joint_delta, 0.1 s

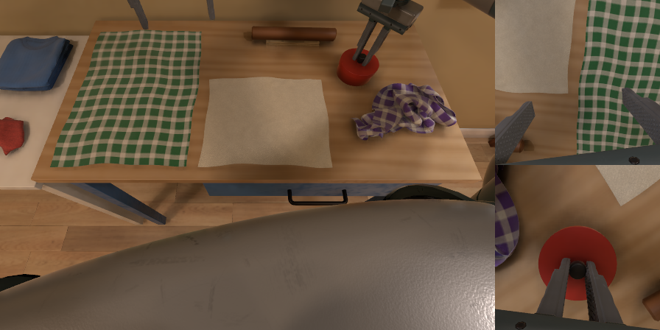R joints 72 64 -72 96 -98 92 -92, 589 -469 899, 0 0 -100, 84 54 0, 22. L joints 96 16 -77 90 -84 104 -105, 607 24 1083, 0 0 -100, 0 100 0, 128. Torso joints 691. Base. Head -13 66. Camera 110 -13 1392, 40 -9 -91, -22 -98 0

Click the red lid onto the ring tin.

R493499496498497492499491 L501498500495500501497500 T499 B500500500
